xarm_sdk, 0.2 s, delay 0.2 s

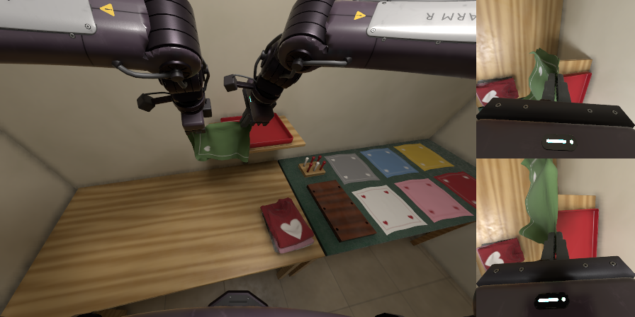R 562 -16 549, 40 32 -86, 87 18 47, 2. L 533 123 546, 46 10 -88, 86 18 47, 3. Base. Head 0 45. Camera 136 3 819, 70 0 -71, 0 -100 0
right.set_servo_cartesian([561.9, -15.7, 548.6, 151.5, -11.6, 108.2])
right.set_gripper_position(16)
left.set_servo_cartesian([532.6, 123.2, 546.0, 151.9, -0.3, 102.2])
left.set_gripper_position(26)
base.move(0.0, 0.0, 0.0)
head.move(0.1, 45.1)

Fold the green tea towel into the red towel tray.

right.set_servo_cartesian([561.6, -15.8, 549.0, 151.5, -11.6, 108.3])
right.set_gripper_position(5)
left.set_servo_cartesian([532.5, 123.0, 546.6, 151.9, -0.2, 102.4])
left.set_gripper_position(0)
base.move(49.5, -98.0, 1.6)
